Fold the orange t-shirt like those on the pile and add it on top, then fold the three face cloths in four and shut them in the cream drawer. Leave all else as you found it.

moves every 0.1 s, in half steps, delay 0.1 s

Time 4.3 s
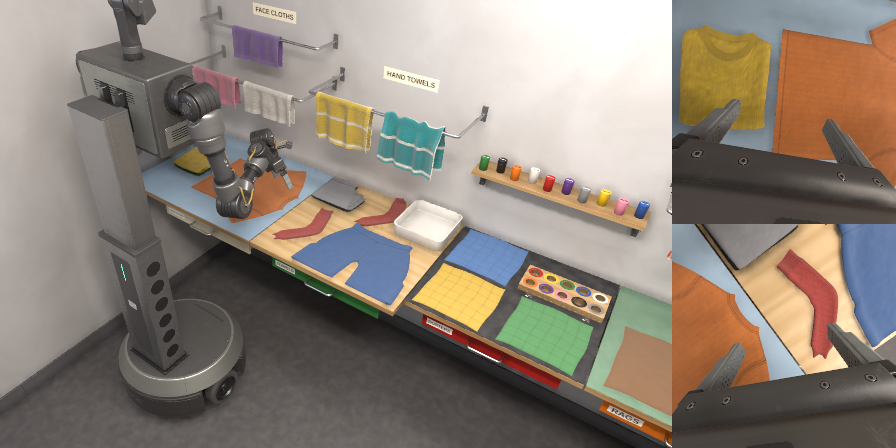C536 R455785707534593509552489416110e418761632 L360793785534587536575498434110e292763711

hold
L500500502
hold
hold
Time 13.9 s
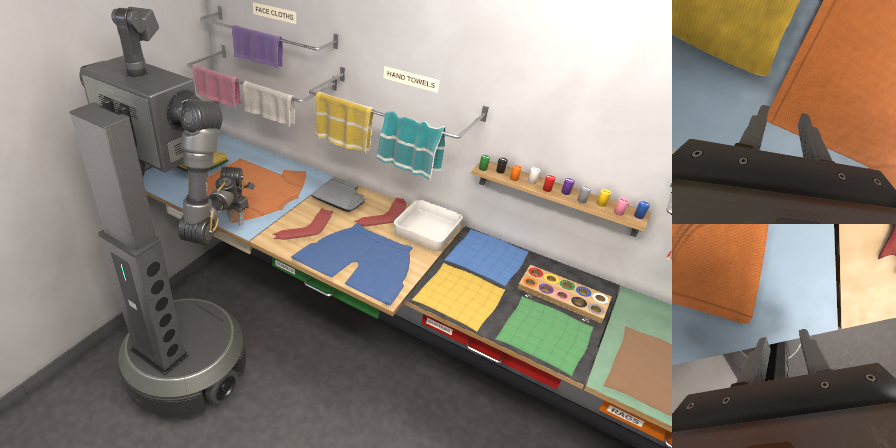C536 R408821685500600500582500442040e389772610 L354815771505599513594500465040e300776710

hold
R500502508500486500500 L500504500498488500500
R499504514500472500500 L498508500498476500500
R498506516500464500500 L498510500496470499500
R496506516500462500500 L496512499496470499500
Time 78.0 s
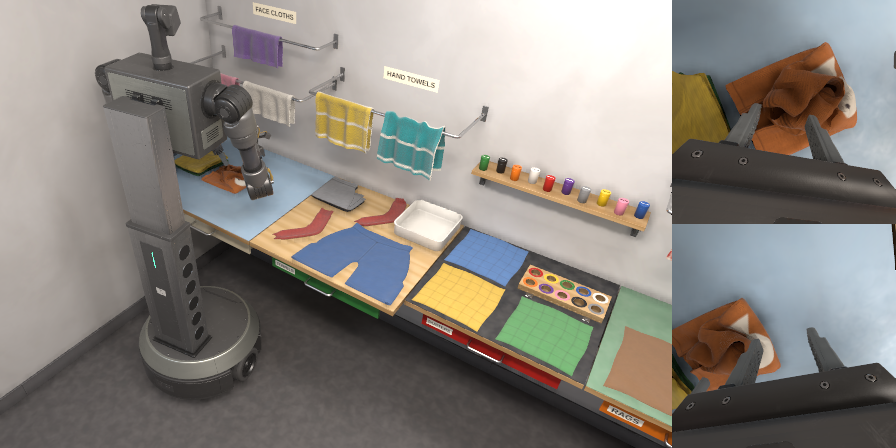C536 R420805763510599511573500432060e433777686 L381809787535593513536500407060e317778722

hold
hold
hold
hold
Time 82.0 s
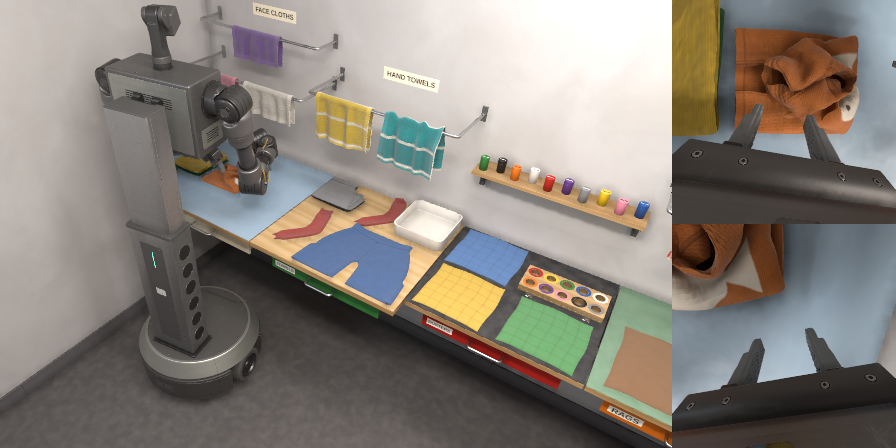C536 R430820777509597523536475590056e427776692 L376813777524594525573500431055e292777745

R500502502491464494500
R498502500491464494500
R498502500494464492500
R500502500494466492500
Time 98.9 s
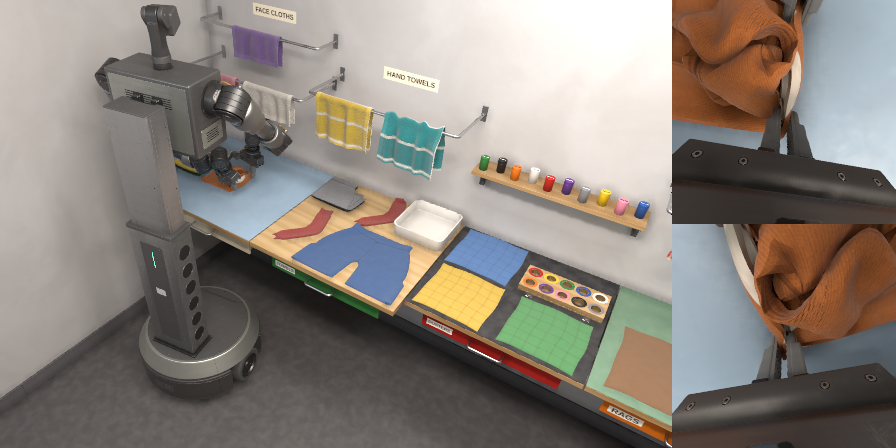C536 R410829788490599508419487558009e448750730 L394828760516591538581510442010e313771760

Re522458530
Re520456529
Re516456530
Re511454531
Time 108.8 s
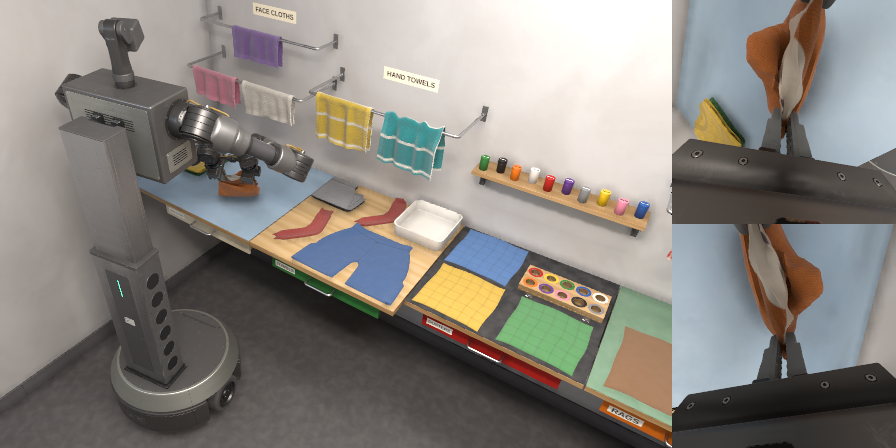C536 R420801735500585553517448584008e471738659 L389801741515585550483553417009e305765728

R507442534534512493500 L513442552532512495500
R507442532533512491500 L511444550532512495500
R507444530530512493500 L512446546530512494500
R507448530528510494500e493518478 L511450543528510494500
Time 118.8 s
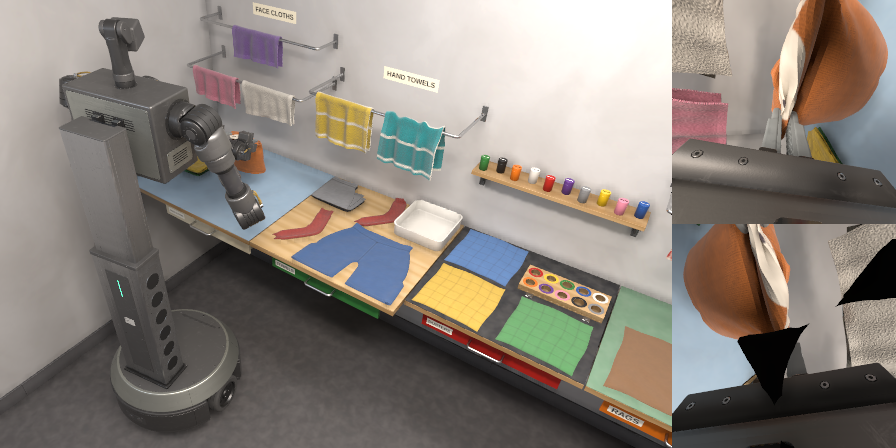C536 R423765751528534590516406530008e428774638 L394765766540535585484594469008e316717766

hold
hold
hold
hold
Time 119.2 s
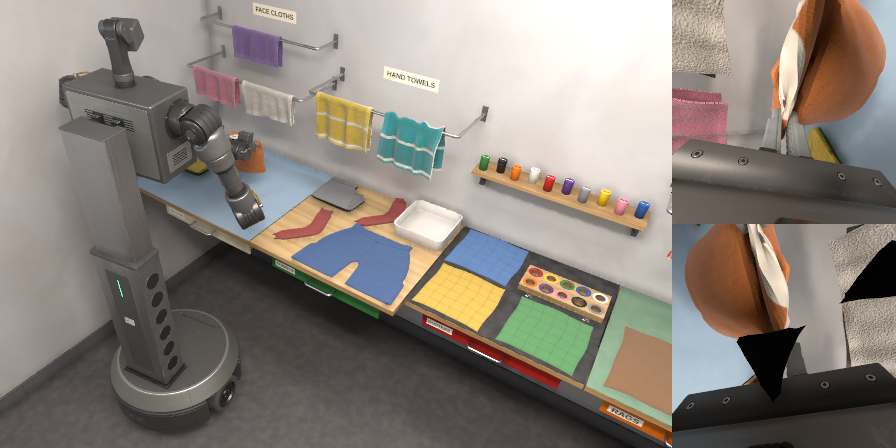C536 R423764751528534590516406530008e428774638 L394765766540535585484594469008e316717766

hold
hold
hold
hold
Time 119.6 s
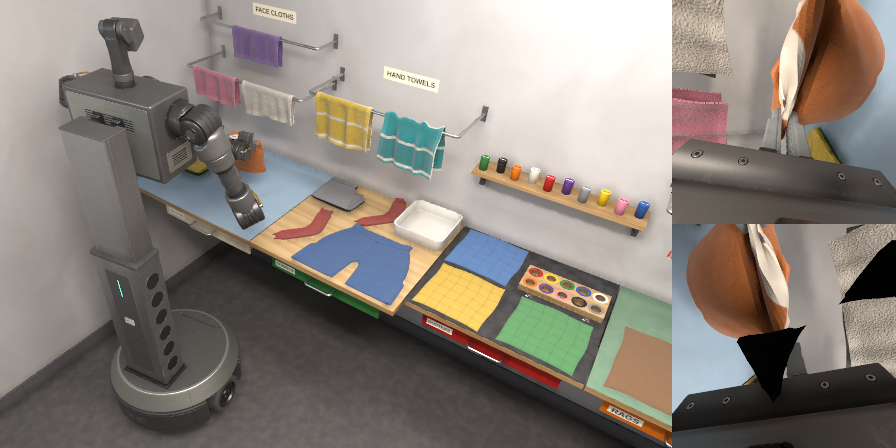C536 R423764751528534590516406530008e428774638 L394765766540535585484594469008e316717766

hold
hold
hold
hold
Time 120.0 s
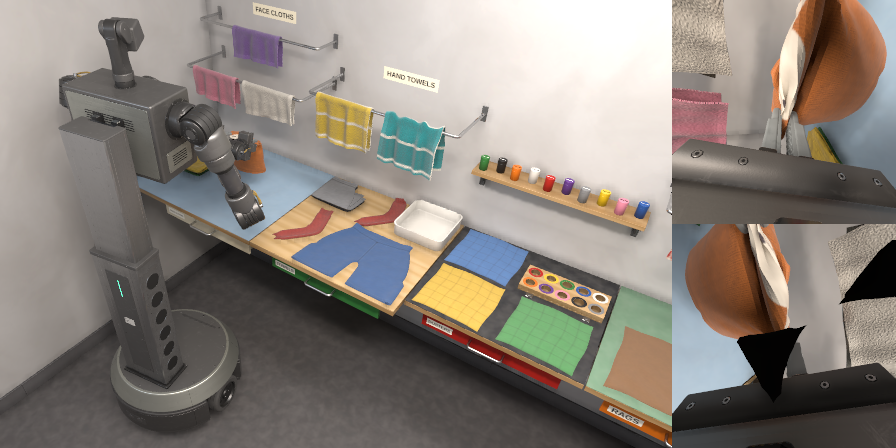C536 R423764751528534590516406530008e428774638 L394765766540535585484594469008e316717766

hold
hold
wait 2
R500550500 L500548500
R500584500 L500582500
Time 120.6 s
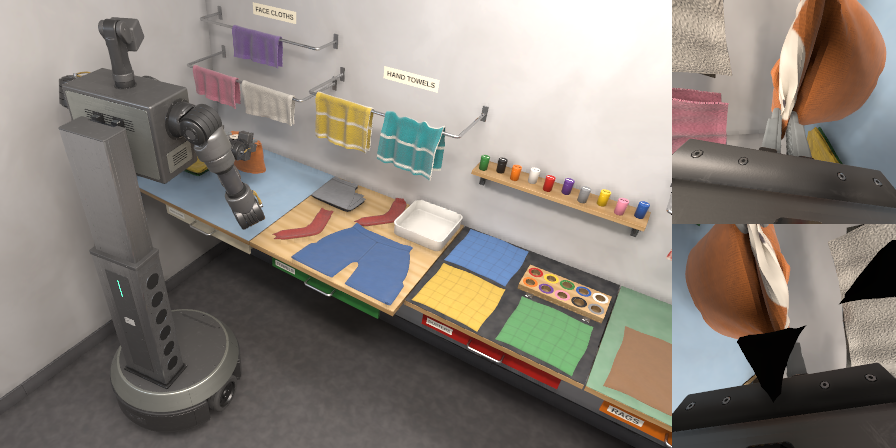C536 R423765751528534590516406530008e428774638 L394765766540534585484594469008e316717766

R500538498 L500532500
R503454497 L502446500
R498400498 L498398500
R496390501 L494390501
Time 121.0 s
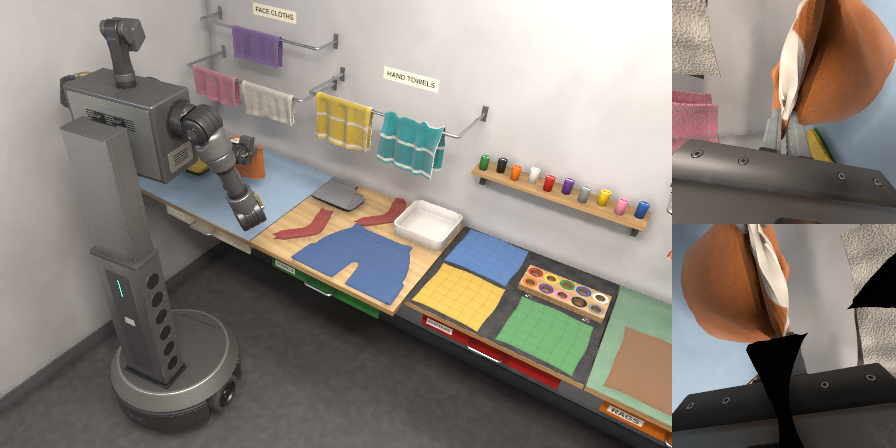C536 R424767751528534590516406530008e429774636 L394767766540535585484594469008e318718765

R498390502 L495390503e474488517
R502426500 L499422504
R502504500 L502498502
R504576499e546502433 L500570500
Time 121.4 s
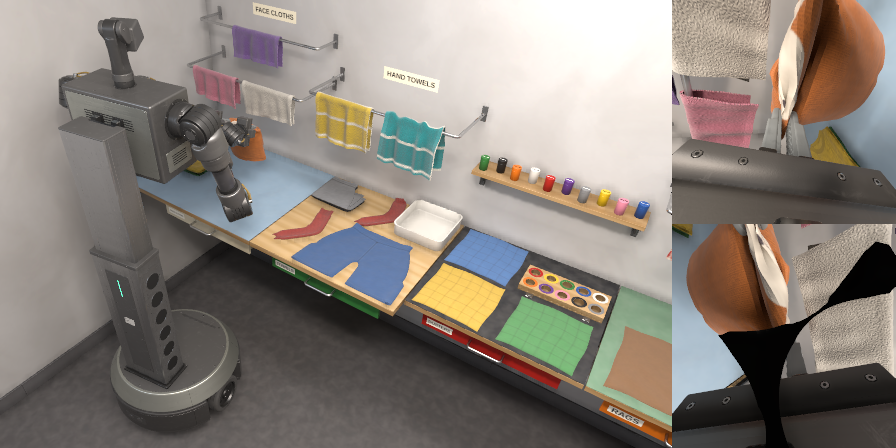C536 R422748751527534590516406530008e417775649 L393749766540535584484594469008e312717768

R505610495e555500410 L502604498
R501612496 L502606498
R497612497 L498610500
R494558499 L496556501
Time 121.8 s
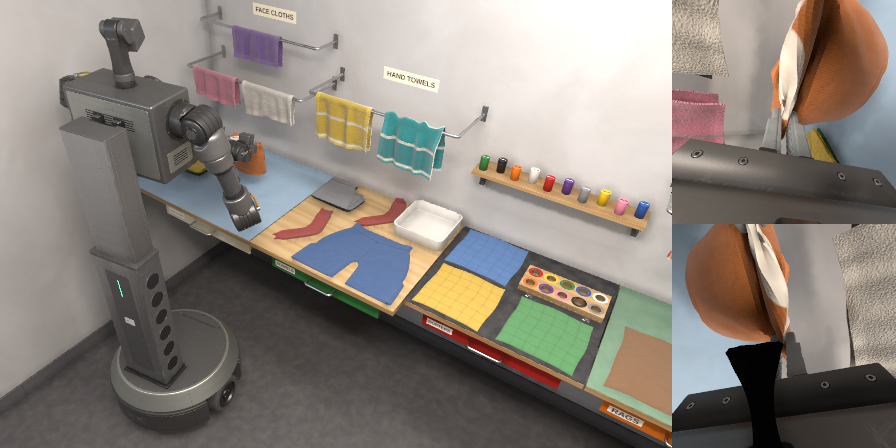C536 R423769751528534590516406530008e425775636 L394769766540534585484594470008e318716766

R496478499 L496474501
R498412500 L498408500
R498390498 L496388499
R498388500 L498386500
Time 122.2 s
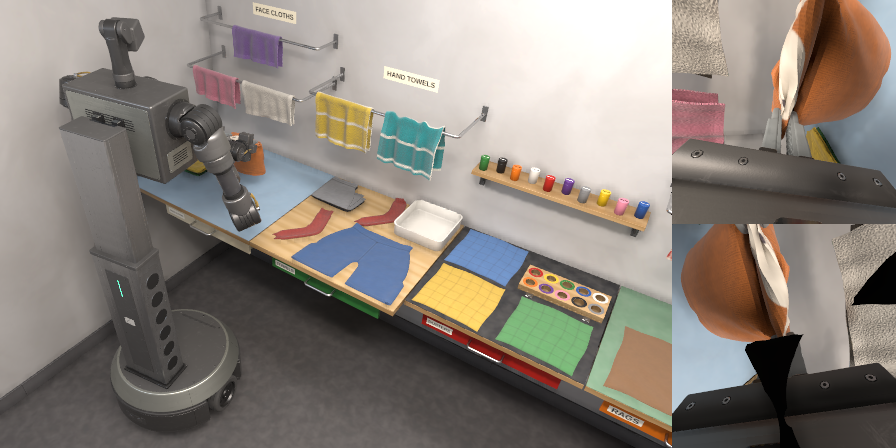C536 R423763751528534590516406530008e425775636 L394763766540535585484594469008e317717766

R500404500 L498402502
R502476500 L499472504
R502558500e539502447 L500554502
R505608497e561502411 L502600500
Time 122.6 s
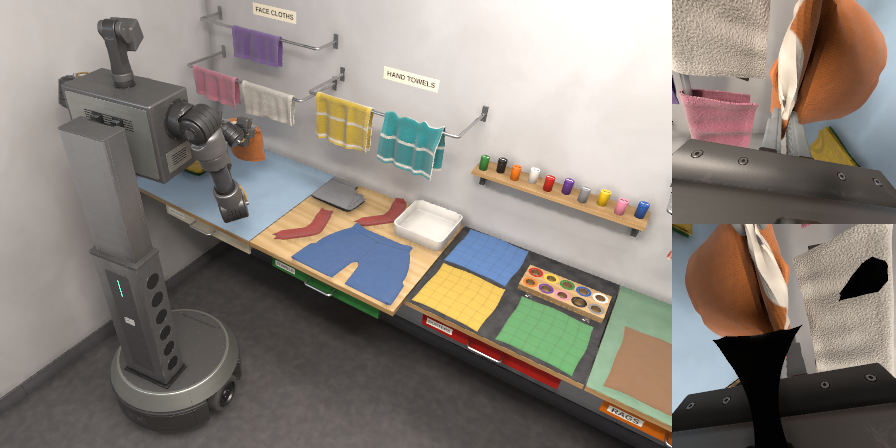C536 R422751751528534590516406531008e414776648 L393752766540535585484594469008e312717767

R503616495e544498422 L505606497
R499614496e535496438 L500608500
R494576499e521498464 L496572501
R496494499e504500499 L496490501
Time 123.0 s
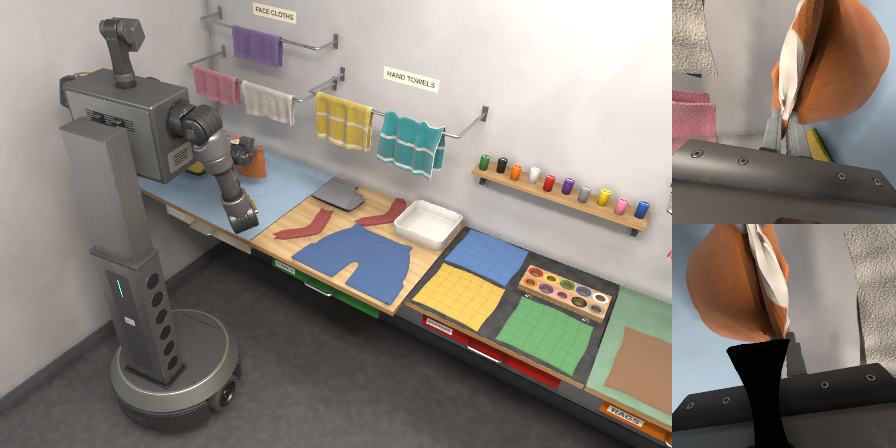C536 R423773751528534590516406530008e424776634 L394773766540534585484594470008e319718765

R498422500e487502530 L498420500
R498390498e467504554 L498388500
R498386500e438504574 L496384501e469488518
R500398500e409502586 L498394502
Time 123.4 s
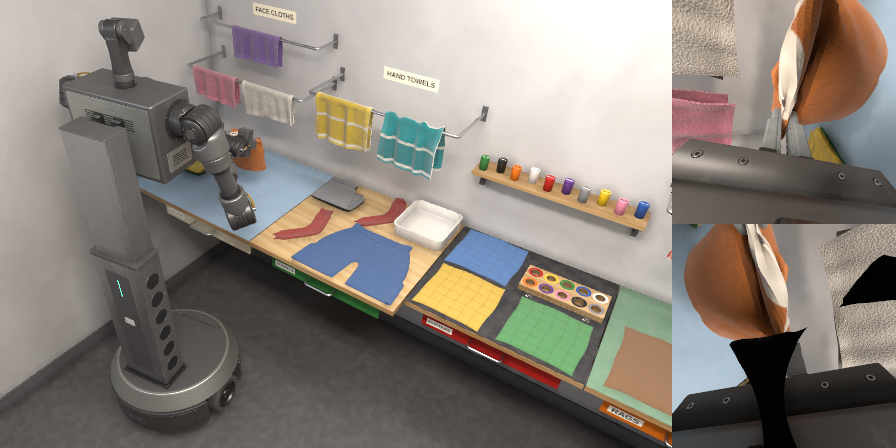C536 R423758751527534590516406530008e421776638 L394759766540535585484594469008e315718766

R500470502 L500464502
R500552500 L500546502
R505606497 L502600500
R507618495 L505610497
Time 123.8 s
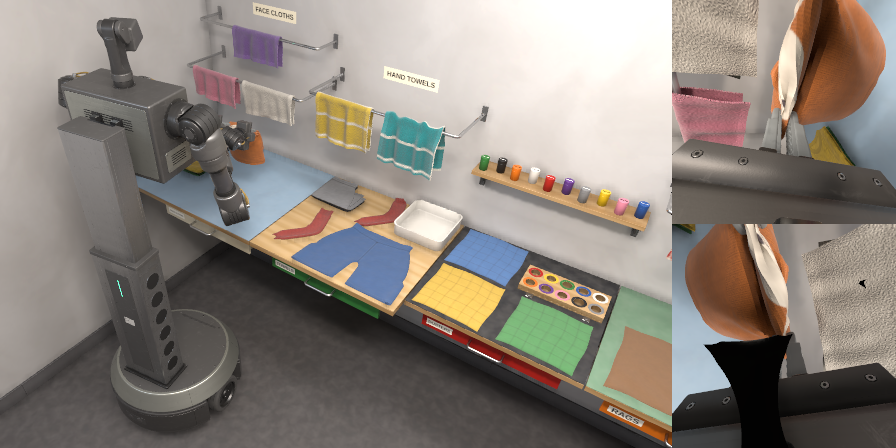C536 R422756751528534590516406531008e416777644 L393757766540534585484594470008e313717767

R501618496 L500612498
R494578499 L494572501
R494494499 L494490501
R498422500 L496420499
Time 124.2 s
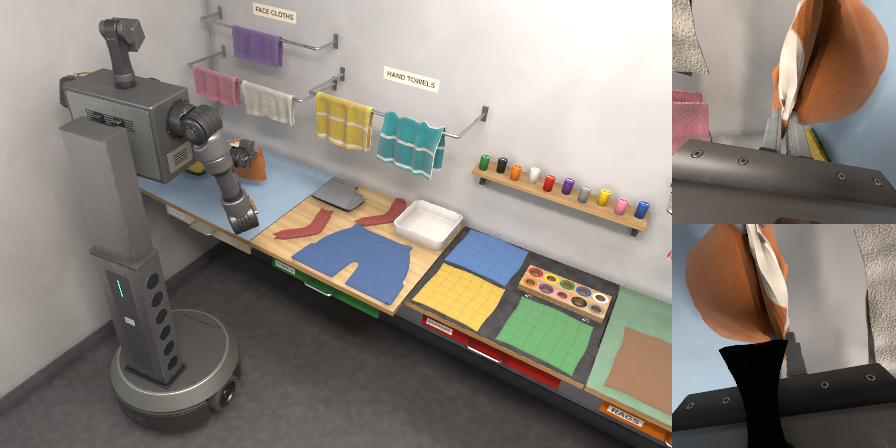C536 R423774751528534590516406530008e424776632 L394774766540534585484594470008e320718764

R500392498 L498390500
R500388498e448502576 L498384500
R500396500 L500392502e477492513
R498468502 L497466503
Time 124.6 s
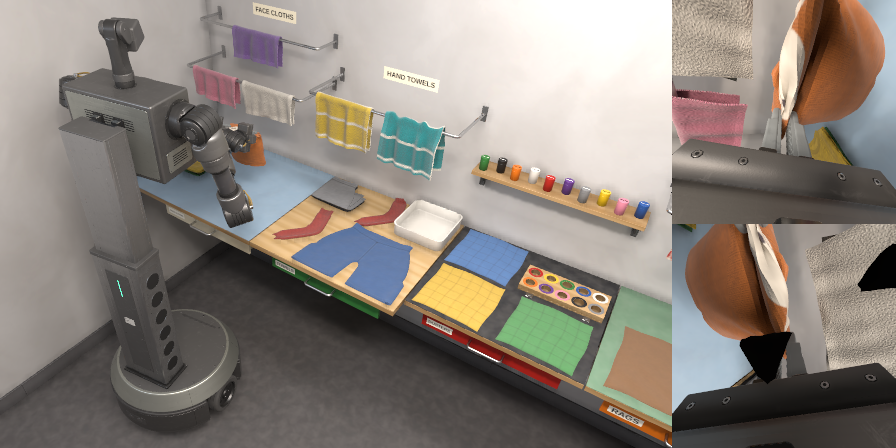C536 R423752751527534590516406530008e418776642 L394753766540535584484594469008e313718767

R500552502 L497548503
R505608497 L502602498
R508616494 L507608497
R501620494 L502612498
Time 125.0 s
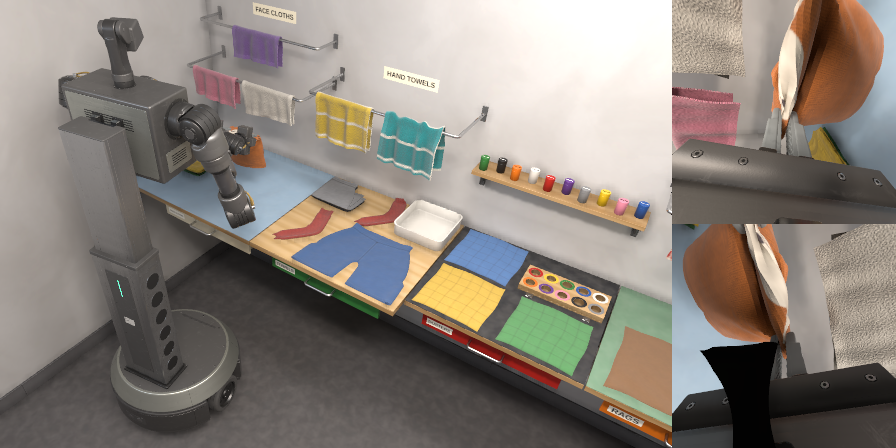C536 R423761751528534590516406530008e421776640 L394762766541534585484594470008e315717767

R496576499 L494572501
R494490501 L494486501
R496434499 L496430501
R498448498 L498442502
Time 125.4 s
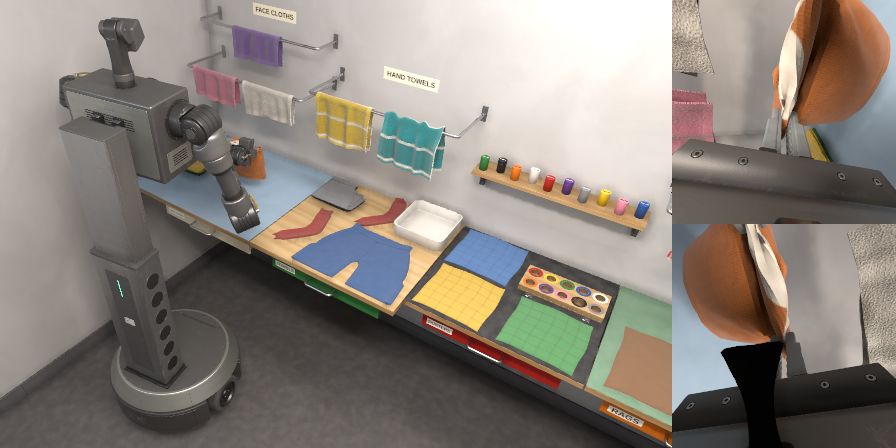C536 R423769751528534590516406530008e425776633 L394769766541534585484594470008e319718764

hold
R502500498
hold
hold
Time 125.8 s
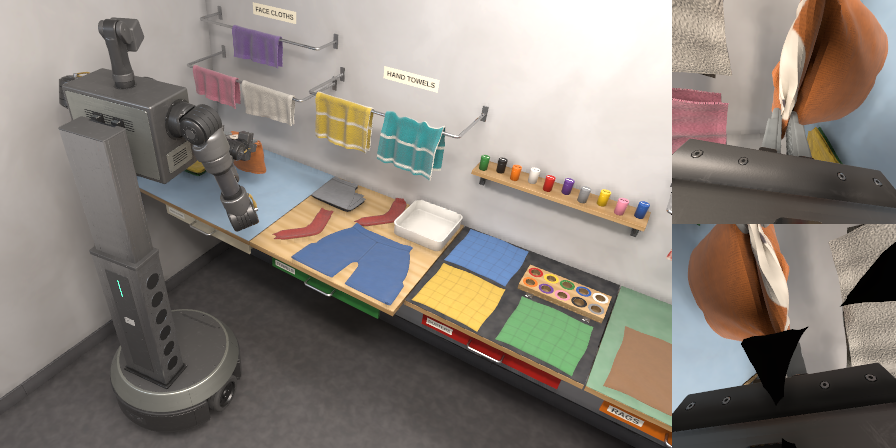C536 R423765751528534590516406530008e424776636 L394765766540534585484594469008e316718766

hold
hold
hold
hold
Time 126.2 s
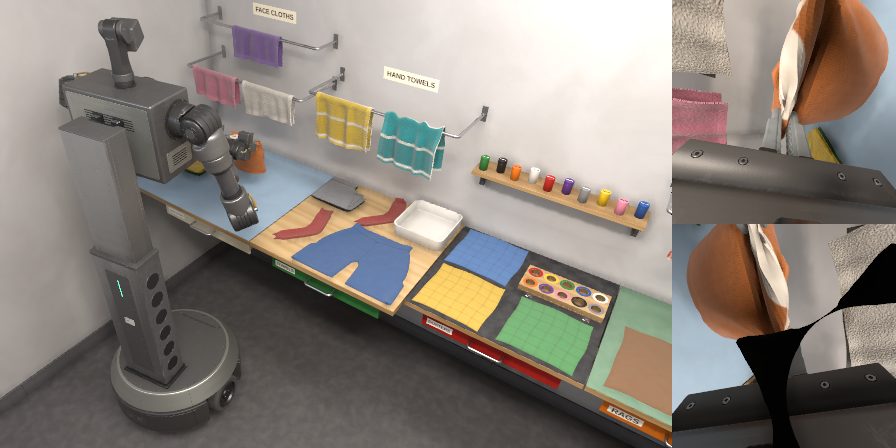C536 R423764751528534590516406530008e424776636 L394765766540534585484594469008e316718766

hold
L498498500
hold
R502506502 L500504502
R505524513 L505520513
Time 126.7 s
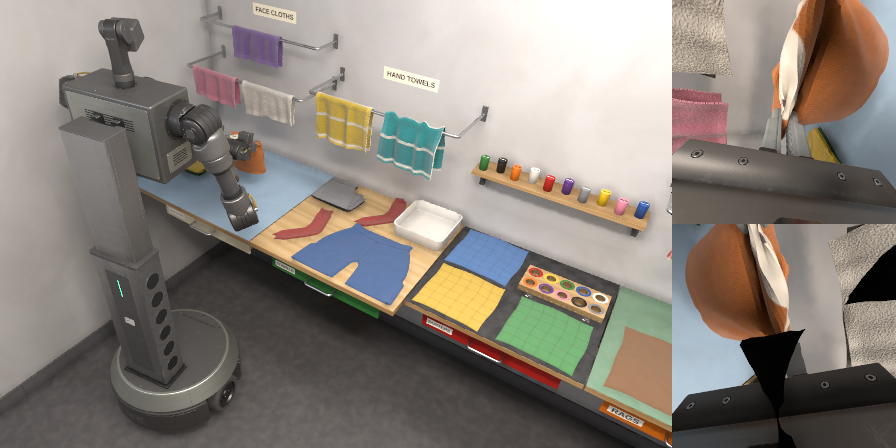C536 R423765751528534590516406530008e423776636 L394765766540534585484594470008e316718766

R511540523498500502500e534490506 L509534525498500502500
R514548530e535490508 L511542531
R514548530498500502500e527490508 L511544533498500502500
R512548529498500502500e515494507 L509544531498500502500
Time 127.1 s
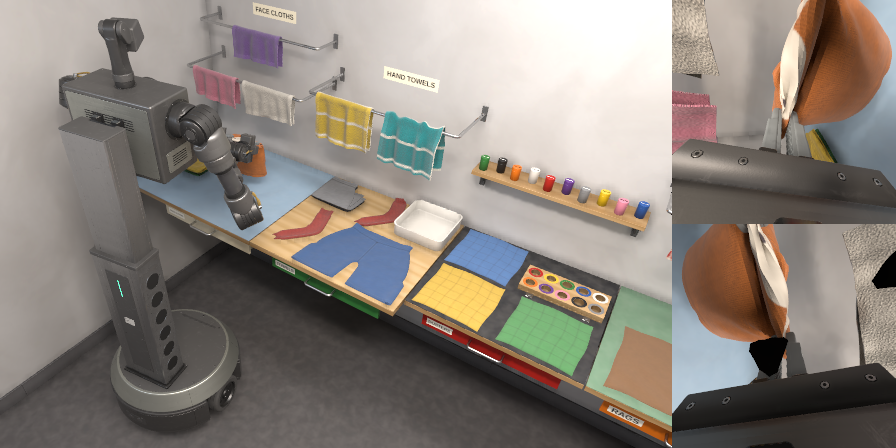C536 R424771755528535590517407531008e428775638 L395771770540536584483593469008e317718765

R510548521496500501500e509496506 L507544522495498503500
R500554500493500503500e499502494 L498550502493498505500
R490558481489500504500e492506480 L489552483490500506500
R486558470488502506500 L484556472488500506500
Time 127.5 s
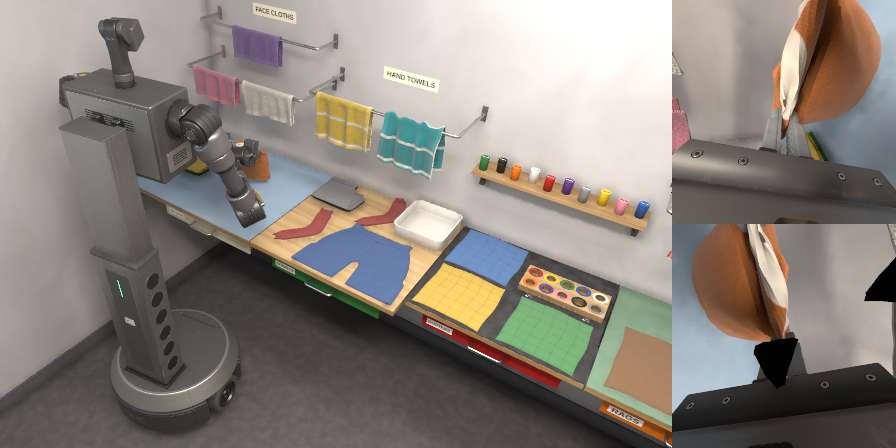C536 R426780759527538588518408534008e429774639 L397780774539539583482592466008e318720764

R485556468488502506500 L484554470488500506500
R483552467488502506500 L483550467488500506500
R483548467487502505500 L481546467488500506500
R483546467487502505500 L478544468488502506500
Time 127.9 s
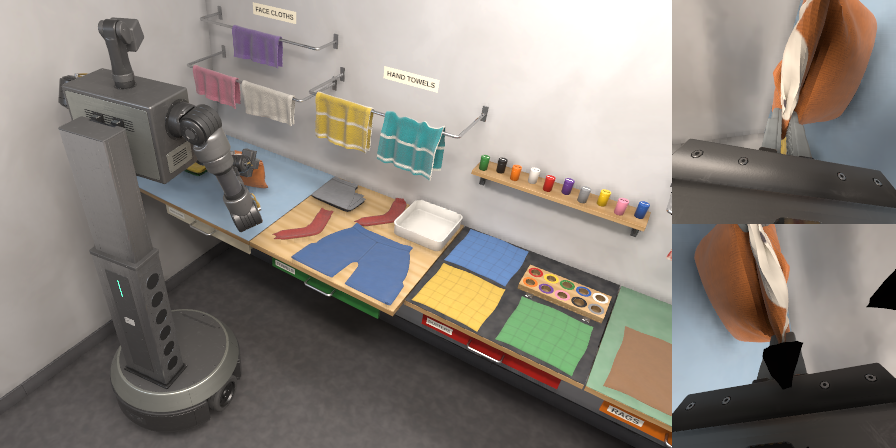C536 R423791753527546585522411541008e426775634 L394791768539546580479589459008e316727761

R481544467487502505500 L478544468486502507500
R479544466487502505500 L478542468486502507500
R479544466487504505500 L479542466486500507500
R480542469488504506500 L479544466487502505500
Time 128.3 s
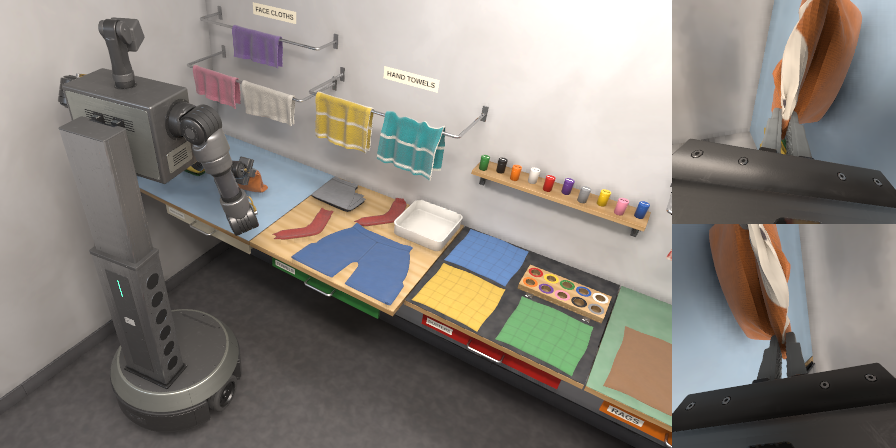C536 R419800747526555580525416549008e423776630 L390800762538555575475584451008e313733759

R482540469488502506500 L479542466487502505500
R483538467487502505500 L479540466486500507500
R483536465484502507500 L481536467486500509500
R481534467484502507500 L480534469486500509500
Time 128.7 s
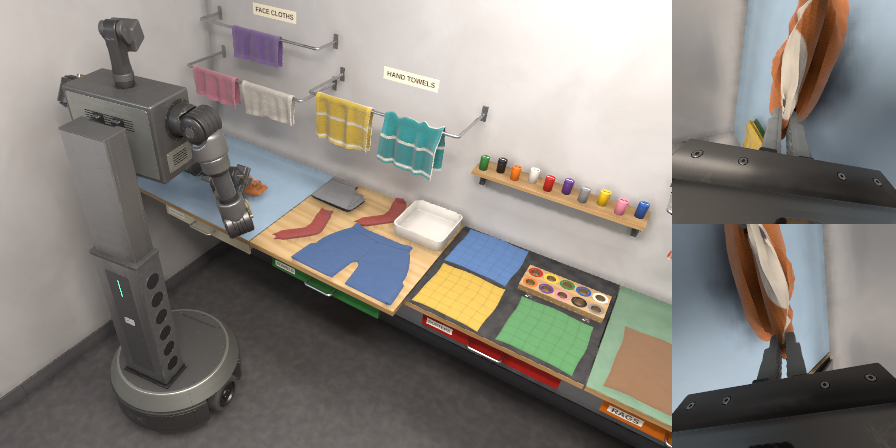C536 R415808740525562574529422555008e420777627 L386808755536563569471578444008e309739757

R483532467484502507500 L480532469486500507500
R481534467484502507500 L481534467486500509500
R483534467484502507500 L481534467486500509500
R481534467485502505500 L481534467486500509500
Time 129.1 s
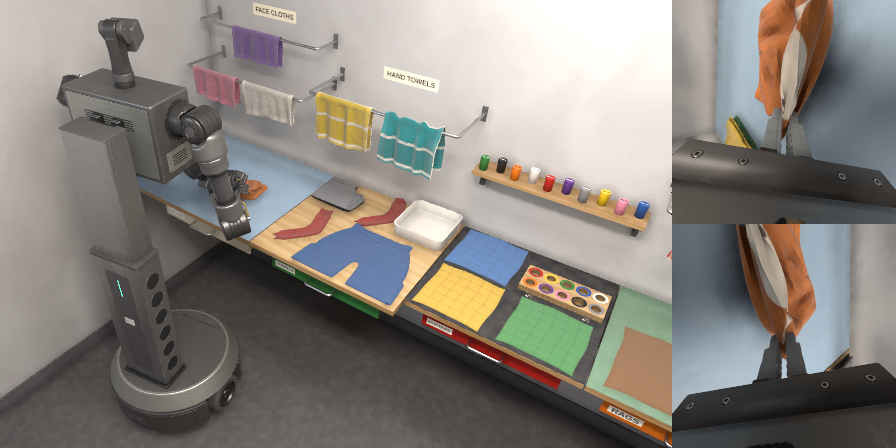C536 R412815733523571567533430563008e417778625 L383815749533571562467570437008e303747752

R483532467487502505500 L481532467488500508500
R481530467488500506500 L481530467488500506500
R483526465488500506500 L480526469490500506500
R483524465490500506500 L481526467490500506500
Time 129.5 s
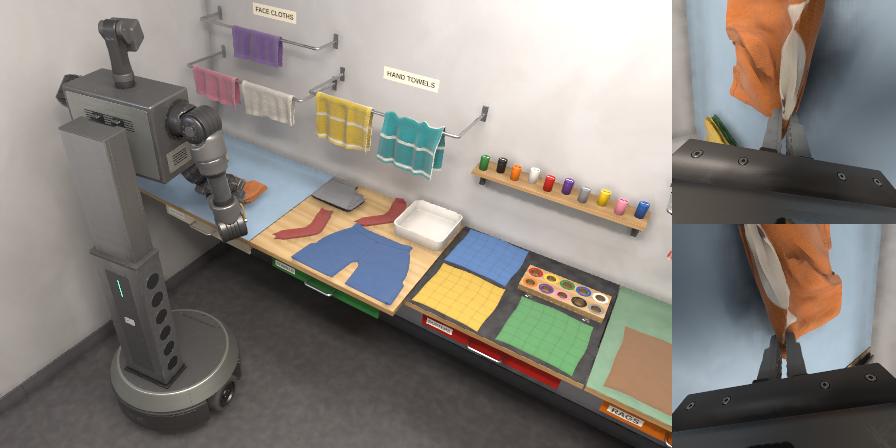C536 R408822727521578560536437569008e415778622 L379821742529578555464563431007e298754746

R484520472493500505500 L484522472493500505500
R492512482 L489512483495500503500
R497504493 L495504493
R500500500498500500500
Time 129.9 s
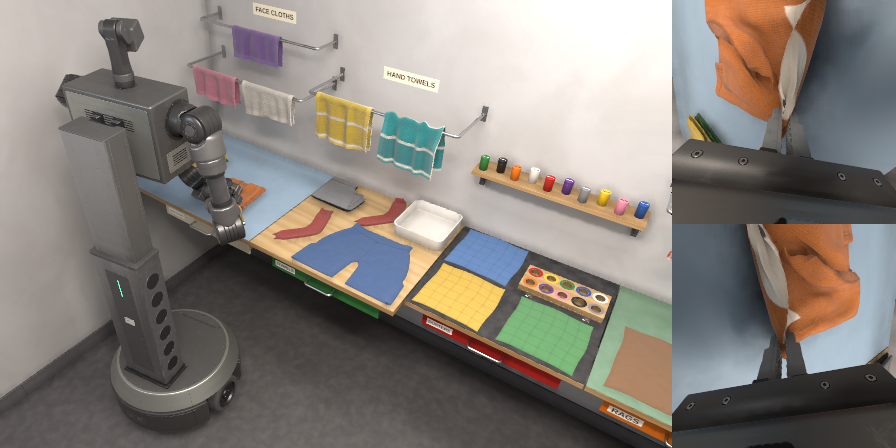C536 R405826721519581555538442572008e414778619 L376825737527581551462558428007e296758743

hold
hold
hold
hold
hold
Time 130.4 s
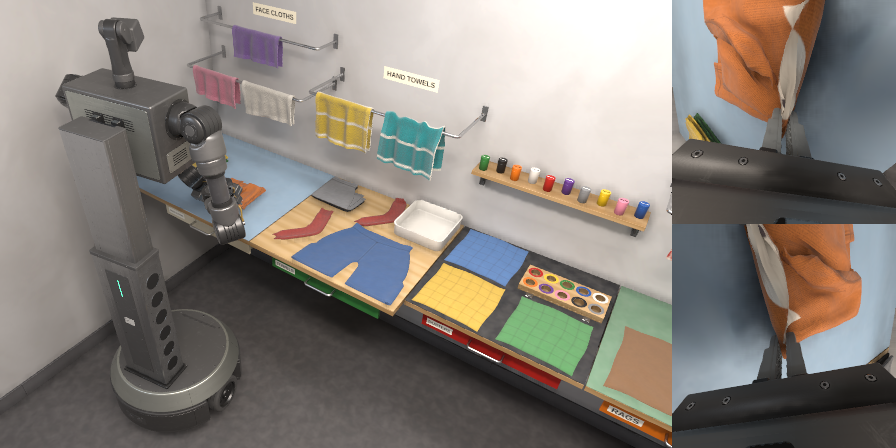C536 R405826721519581555538442572008e414778619 L376826736527582551462558428007e296758743

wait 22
L500500500498500500517
hold
L500498502
L500496500
L497486493
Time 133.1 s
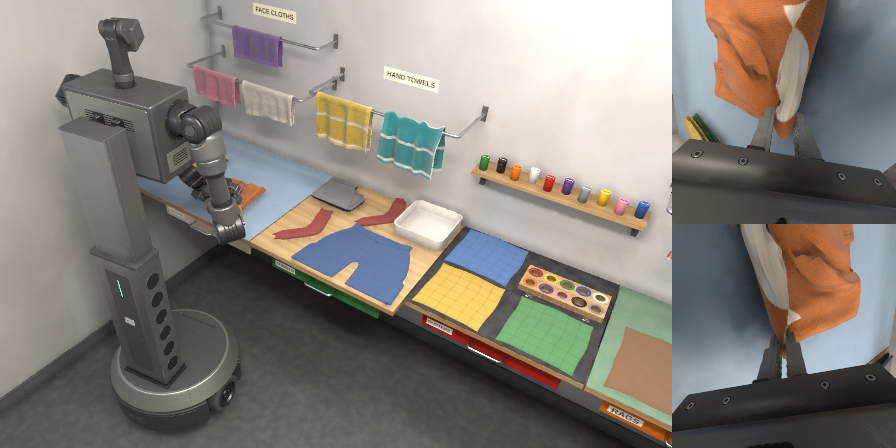C536 R405826721519581555538442572008e414778619 L376825737527582551462557427025e295758742

L493476486
R500500500 L491470484
L489468483
L489468483
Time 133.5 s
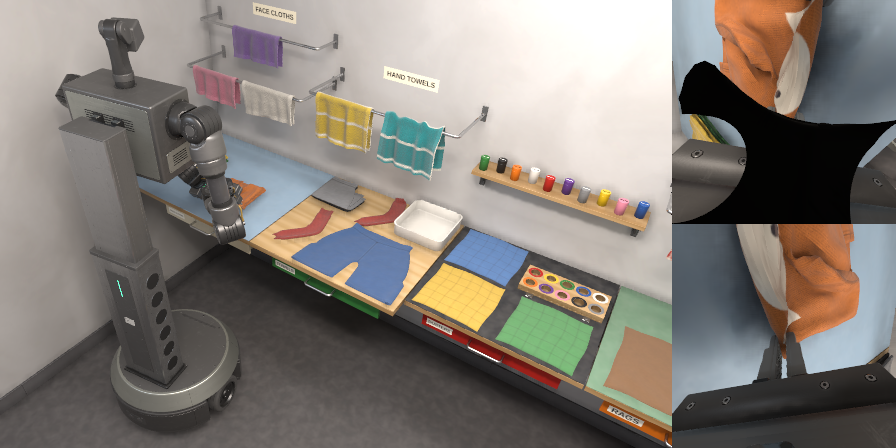C536 R405826721519581555538442572008e414778619 L375821734527582550462557427024e293759741

L494470490500500502540
L503472521497500503540
L514474556493500505540
L519476578491498504537
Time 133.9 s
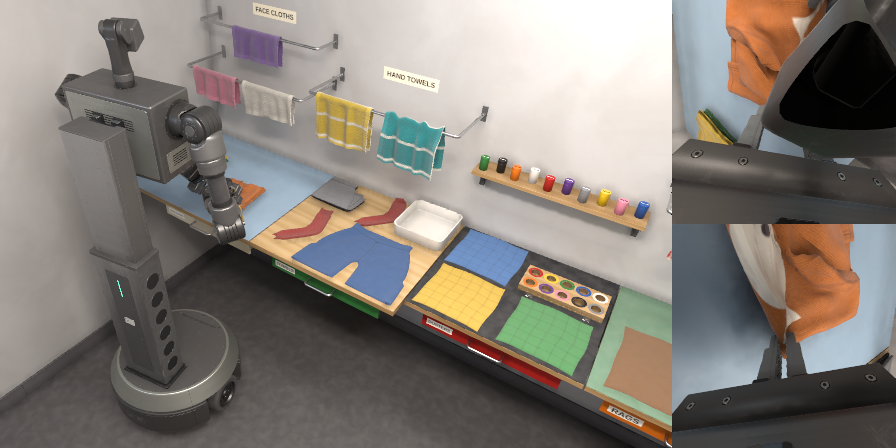C536 R405826721519581555538442572008e414778619 L374814735526583549461555426050e290763737

L518480576491498504500
L511486550495500503500
L504494519
L503496505500500500520
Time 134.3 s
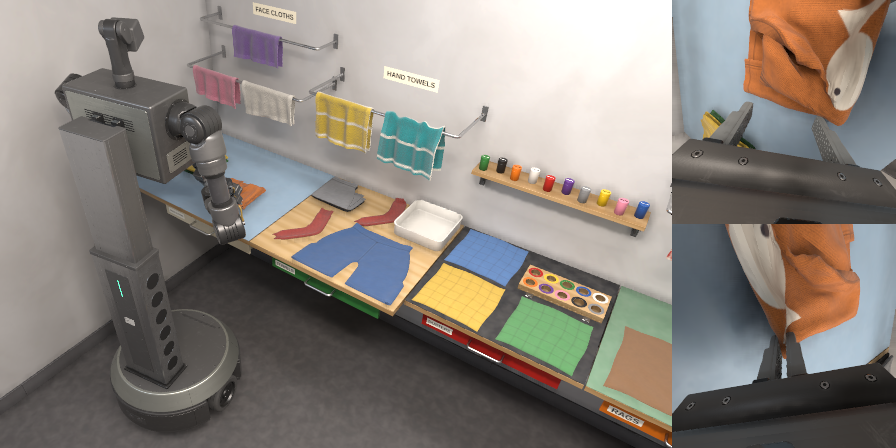C536 R405826721519581555538442573008e414778619 L377811748523587544460550423080e288769727

L521494517493500505500
L541490534483500511500e583518435
L554488543477500513500e614506433
L558486544474500515500
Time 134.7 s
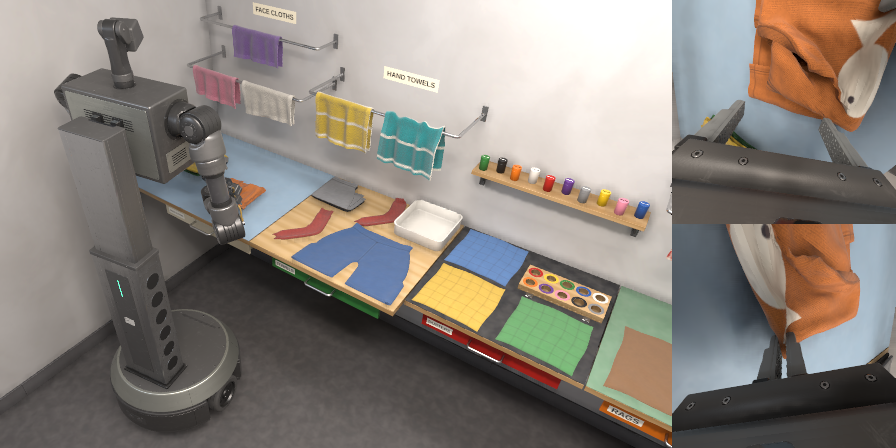C536 R405826721519581555538442573008e414778619 L382810753520591537458542420100e295771721

L557486546474500515500
L555484545474500515500
L538488529481500510500
L518492512
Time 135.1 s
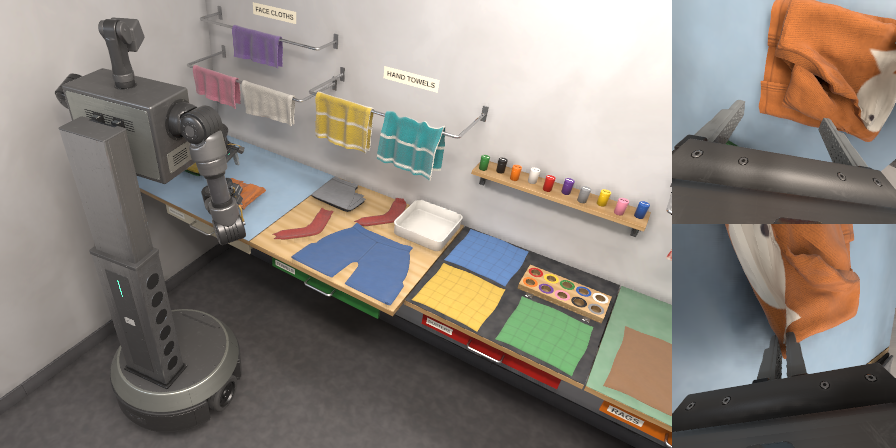C536 R405826721519581555538442572008e414778619 L393807762510598519455522414100e319765717

hold
hold
hold
hold
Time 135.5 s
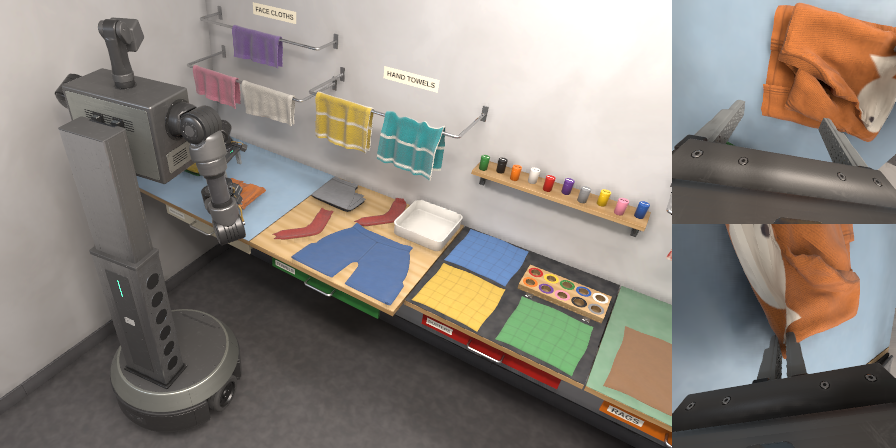C536 R405826721519581555538442572008e414778619 L394807762510598518454520413100e323763719

Le503496507
hold
Le509488514
L500500500500500500460
